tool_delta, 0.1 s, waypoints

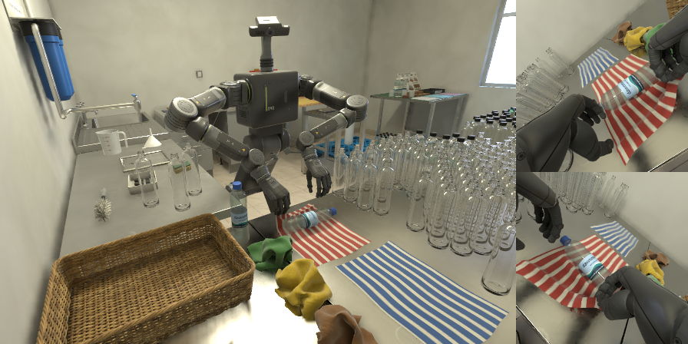R 69 540 930, 10 99 9, 70 -1 -71, 0, tips 17 51 119, 21 57 125, 4 56 124, -13 53 121, -28 55 110. L 215 522 1029, -3 100 -7, -44 5 90, 39, tips 15 -20 124, 21 -74 125, 4 -74 125, -12 -74 121, -28 -77 109. Base. Camera 604, -2 38 93, 100 4 0

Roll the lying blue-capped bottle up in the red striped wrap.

R498499500500501500500t502512494i499487495m500494498r500500500l500500500 L502501500500499499500t500500500i500500500m500500500r500500500l500500500
